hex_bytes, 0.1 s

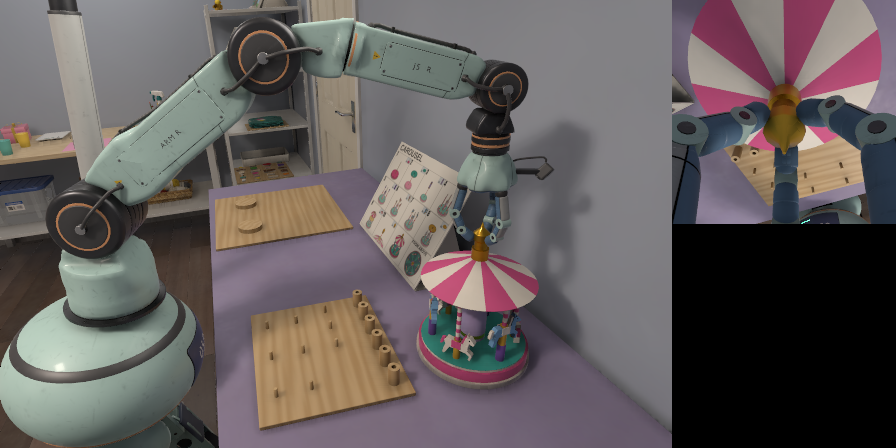R 240 352 687, 0 100 0, -65 0 -76, 23, tips 0 -20 147, 18 8 146, -16 11 146. Base. Camera 616, -2 42 91, 100 5 0

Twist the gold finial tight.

800800800800800800D3E8007CA80E83D81980E7D282E80E800800800
